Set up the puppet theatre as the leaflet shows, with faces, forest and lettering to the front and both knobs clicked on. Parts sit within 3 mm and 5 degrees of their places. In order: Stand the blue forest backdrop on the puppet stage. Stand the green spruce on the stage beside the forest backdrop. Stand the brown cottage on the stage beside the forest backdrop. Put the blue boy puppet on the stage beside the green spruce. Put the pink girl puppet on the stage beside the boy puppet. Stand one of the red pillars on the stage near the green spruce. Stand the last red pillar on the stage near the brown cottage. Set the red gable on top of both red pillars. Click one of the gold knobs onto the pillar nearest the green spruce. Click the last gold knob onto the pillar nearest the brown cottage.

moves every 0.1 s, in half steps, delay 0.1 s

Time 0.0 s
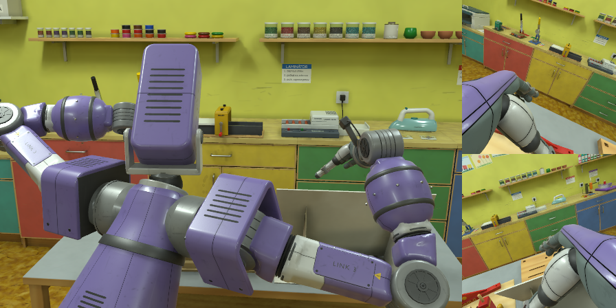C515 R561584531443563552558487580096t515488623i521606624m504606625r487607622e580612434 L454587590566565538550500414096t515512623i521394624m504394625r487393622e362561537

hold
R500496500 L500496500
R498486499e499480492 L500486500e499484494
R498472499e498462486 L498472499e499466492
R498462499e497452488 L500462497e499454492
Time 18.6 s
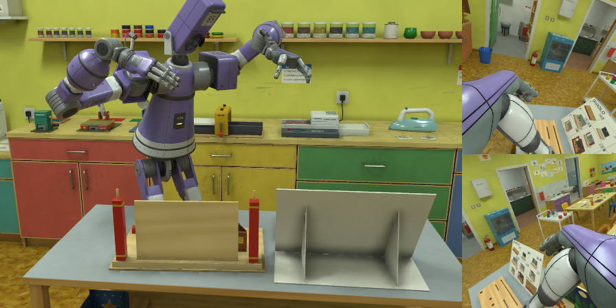C515 R452543624573563525542487410096t515488623i521606624m504606625r487607622e355565659 L555546690502565424400500498096t515512623i521394624m504394625r487393622e545511798

hold
Ri501500500r500495501
Rm501500500r500472499
Ri502500500m502500500r501440477
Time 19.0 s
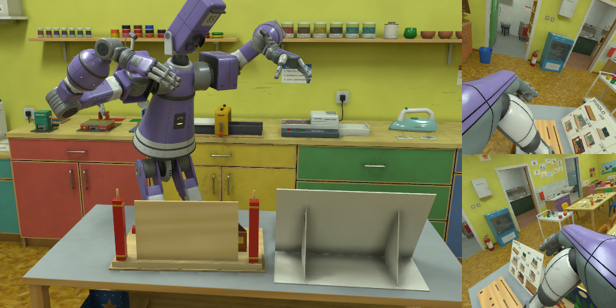C515 R453543624573563525542487410096t515488623i521606624m504606625r487607622e355565659 L556546690502565424400500497096t515512623i521394624m504394625r487393622e546511798

Rr502440452
Rr504465451
Rr502491466
hold
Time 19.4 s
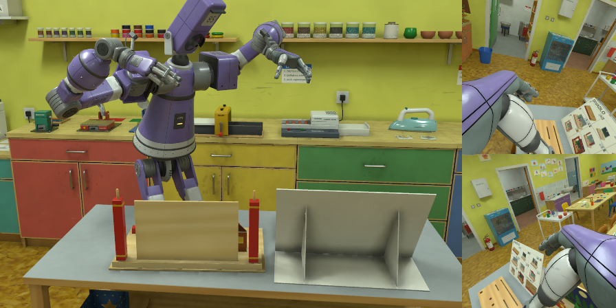C515 R453543624573563525542487410096t515488623i523606624m506606625r490540581e355565659 L556546690502565424400500497096t515512623i521394624m504394625r487393622e546511798

Rr500500494
R503502495500502503500t500504501i501493501m500496500
R510508485501506506500t500510501i501487501m500490500
R521518471499510512500t500511501i500486501m500488500
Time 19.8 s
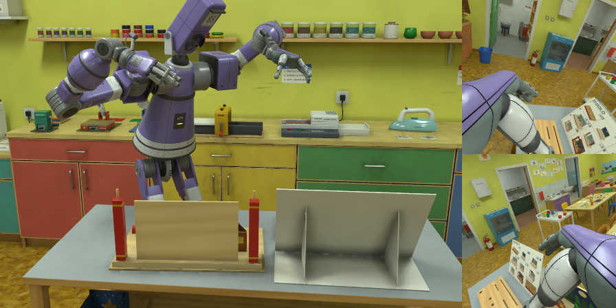C515 R453543624573563525542487410096t515488623i523605624m506606625r490540567e355565659 L556546690502565424400500497096t515512623i521394624m504394625r487393622e546511798

R531530453499516519500t500512500i500488500m500488500
R541538439500520524500t500512500i500489500m500488500
R547542431500524527500t500513500i500489500m500488500
R548546429499524529500t500514500i500488500m500488500
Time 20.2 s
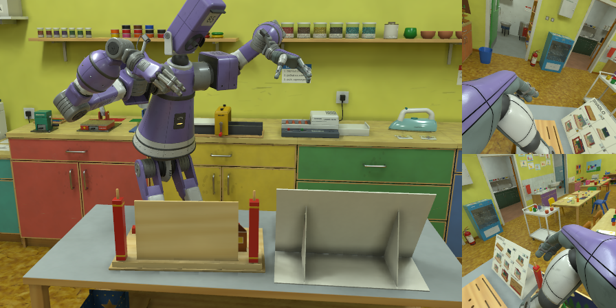C515 R458549616568571518535491407074t515501624i524589626m506593625r490541566e366567651 L556546690502565424400500497096t515512623i521394624m504394625r487393622e546511798

R544550431499524529500t500512500i500488500m501488500
R537556431500524527500t500510500i500488500m501488500
R523566433501520523500t500509500i500494500m500488500
R512576435500518520500t500508500i500495500m500495500
